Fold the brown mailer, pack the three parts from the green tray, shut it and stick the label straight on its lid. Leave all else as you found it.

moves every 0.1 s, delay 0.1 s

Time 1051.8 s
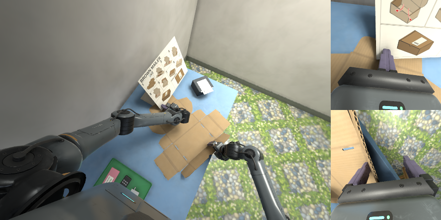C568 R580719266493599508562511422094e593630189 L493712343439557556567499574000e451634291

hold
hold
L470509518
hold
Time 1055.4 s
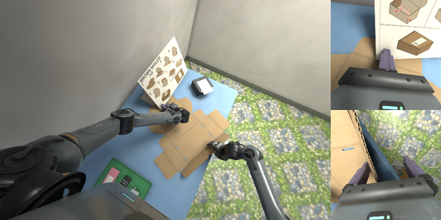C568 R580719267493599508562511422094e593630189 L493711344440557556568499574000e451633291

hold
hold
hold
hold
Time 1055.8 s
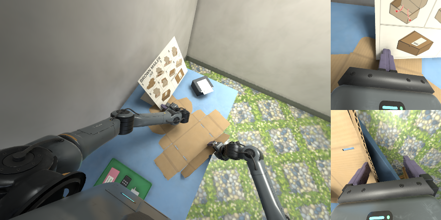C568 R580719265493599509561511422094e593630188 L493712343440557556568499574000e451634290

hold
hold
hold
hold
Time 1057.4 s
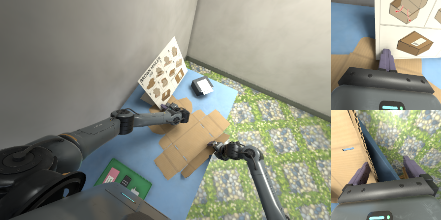C568 R580719265493599508561511422094e593630187 L493712343440557556568499574000e451634290

hold
hold
hold
hold
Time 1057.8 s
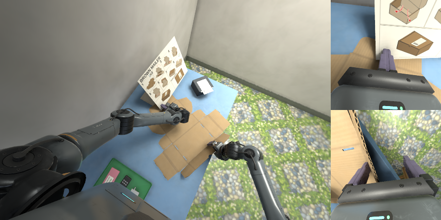C568 R580719266493599508562511422094e593630189 L492711344439557556567499574000e451633291

hold
hold
L472509516
hold
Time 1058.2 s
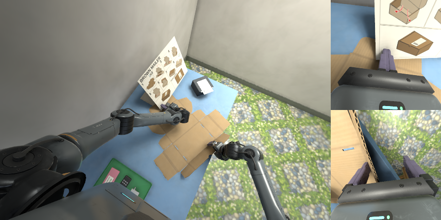C568 R580719266493599508562511422094e593630189 L492711344439557556567499574000e451633291

R515518477 L473509515
L474510515
hold
hold
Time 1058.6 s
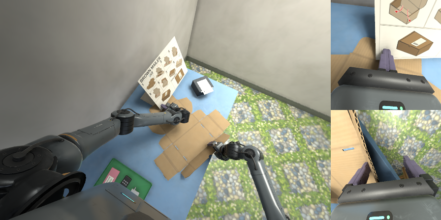C568 R580719266493599508562511422094e593630189 L493711344439556556567499574000e451633291

hold
hold
hold
hold
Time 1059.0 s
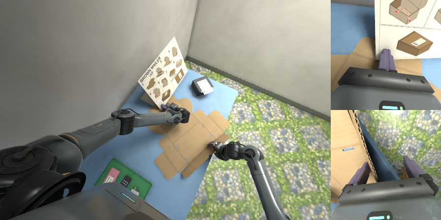C568 R580719265493599508561511422094e593630188 L493712343439556556567499574000e452634290

hold
hold
hold
hold
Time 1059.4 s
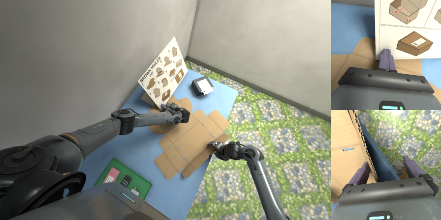C568 R580719266493599508562511422094e593630189 L492711344439556556567499574000e452633291

hold
R514518477
hold
hold
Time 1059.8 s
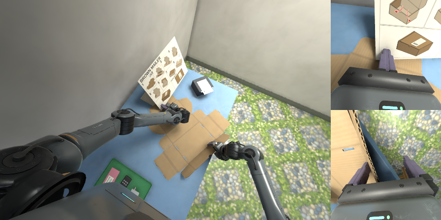C568 R580719266493599508562510422094e593630189 L492711344439556556567500574000e451633291

hold
hold
hold
hold
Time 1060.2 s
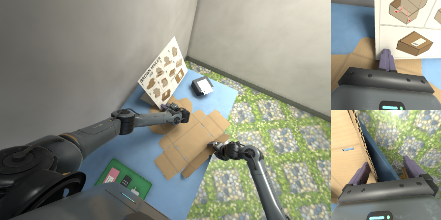C568 R580719265493599508561510422094e593630188 L493712343439556556567500574000e452634290

hold
hold
hold
hold
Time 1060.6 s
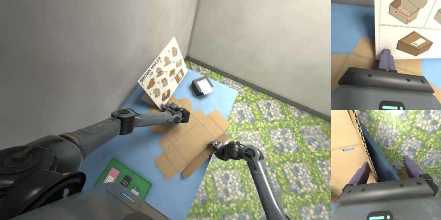C568 R580719265493599508561510422094e593630188 L493712343439556556567499574000e452634290

hold
L474509514
hold
hold
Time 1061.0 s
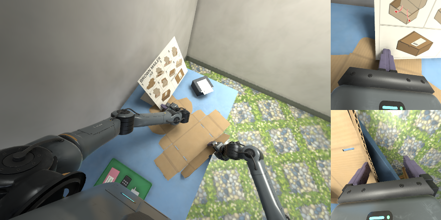C568 R580719265494599508561510422094e593630188 L493712343439556556568499574000e452634290

hold
hold
hold
hold
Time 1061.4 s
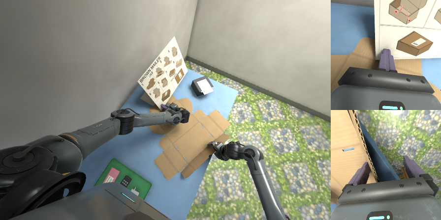C568 R580719265494599508561510422094e593630188 L493712343439556556568499574000e452634290

hold
L474508514
R514518478
hold
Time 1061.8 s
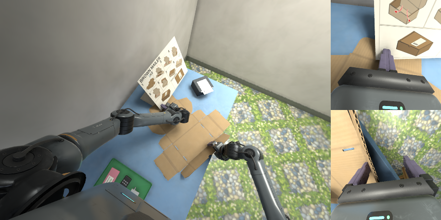C568 R580719266494599508562510422094e593630189 L492711344439557556567499574000e451633291

hold
hold
hold
hold
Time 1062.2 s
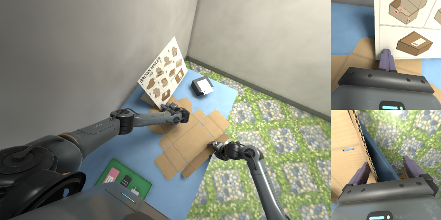C568 R580719266494599508562510422094e593630189 L492711344439557556567499574000e451633291

hold
hold
hold
hold
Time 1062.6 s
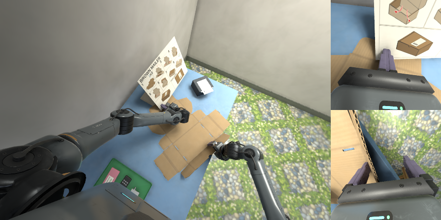C568 R580719266494599508562510422094e593630189 L492711344439557556567499574000e451634291

hold
hold
hold
hold
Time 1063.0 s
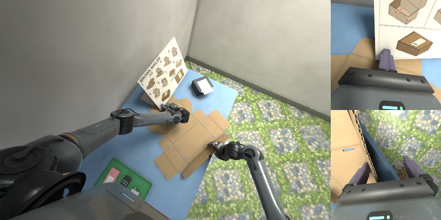C568 R580719266494599508562510422094e593630189 L492711344439557556567500574000e451634291

hold
hold
hold
hold
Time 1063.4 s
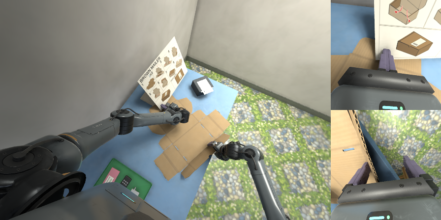C568 R580719266494599508562510422094e593630189 L492711344439557556567499574000e451634291

hold
hold
hold
hold
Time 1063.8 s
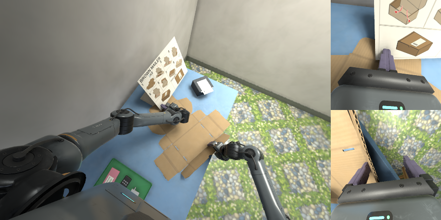C568 R580719266493599508562510422094e593630189 L492711344439557556567499574000e451634291

hold
L475509515
hold
hold
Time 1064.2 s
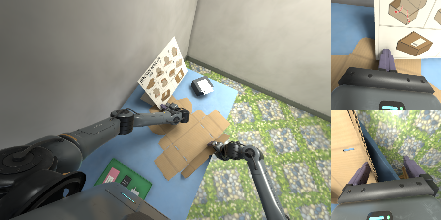C568 R580719266493599508562510422094e593630190 L492711344439556556567499574000e451633291

hold
hold
hold
hold
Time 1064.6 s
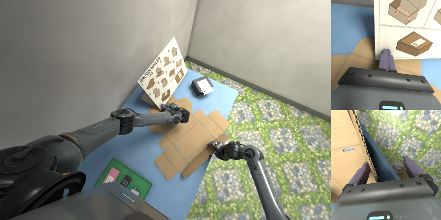C568 R580719266494599508562510422094e593630189 L492711344439556556567500574000e451633291

hold
hold
hold
hold
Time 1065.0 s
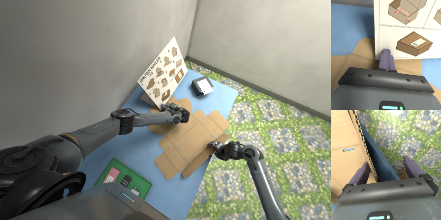C568 R580719266494600508562510422094e593630190 L492711344439556556567500574000e451633291

hold
hold
hold
hold
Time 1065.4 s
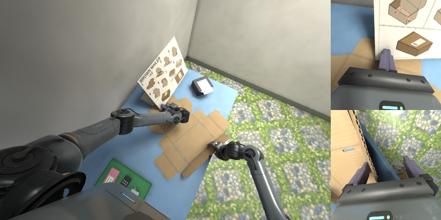C568 R580719266493599508562510422094e593630189 L492711344439556556567500574000e451633291

hold
hold
hold
hold
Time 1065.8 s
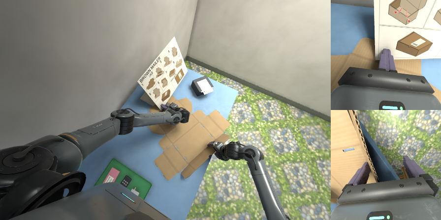C568 R580719266493599508562510422094e593630189 L492711344439556556567500574000e451633291

hold
hold
hold
hold
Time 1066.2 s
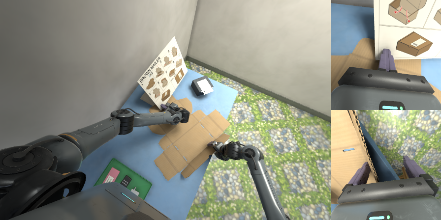C568 R580719266494599508562510422094e593630189 L492711344439556556567499574000e451633291

hold
hold
hold
hold
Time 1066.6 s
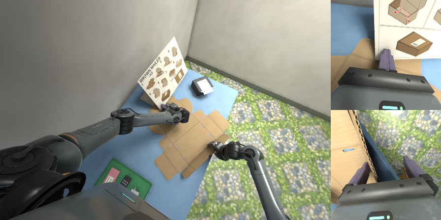C568 R580719266494599508562510422094e593630189 L492711344439556556567500574000e451633291

hold
hold
hold
L475509514
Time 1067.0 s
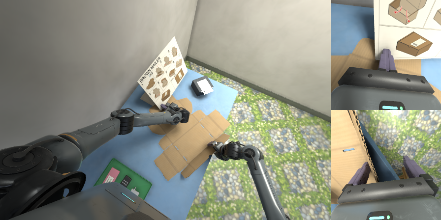C568 R580719266494599508562510422094e593630189 L492711344439556556567500574000e451633291

hold
hold
hold
hold
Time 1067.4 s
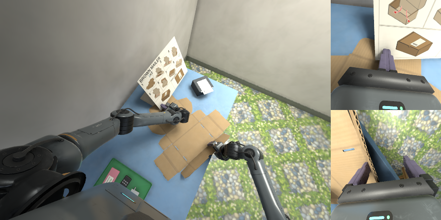C568 R580719266494600508562510422094e593630190 L492711344439556556567499574000e451633291

hold
hold
hold
hold
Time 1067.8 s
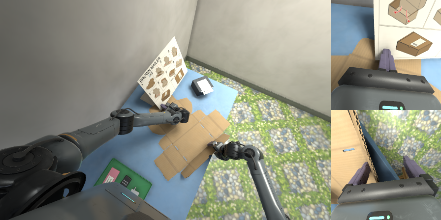C568 R580719266494600508562510422094e593630190 L492711344439556556567499574000e451633291

hold
hold
hold
hold
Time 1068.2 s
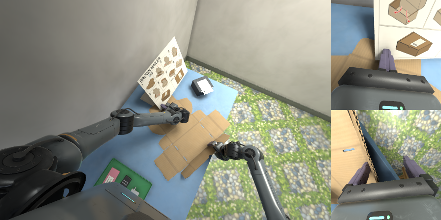C568 R580719266494600508562510422094e593630189 L492711344439556556567499574000e451633291

hold
hold
hold
hold
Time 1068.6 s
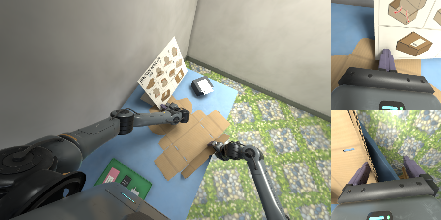C568 R580719266494600508562510422094e593630189 L492711344439556556567500574000e451633291

hold
hold
hold
hold
